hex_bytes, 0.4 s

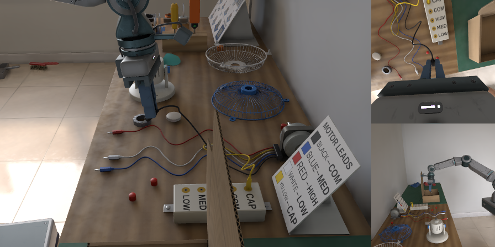R -72 368 624, 12 99 -6, -11 -5 -99, 10. Camera 589, 0 54 84, 100 1 0

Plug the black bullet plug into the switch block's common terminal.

C048478657F0B02872FF1
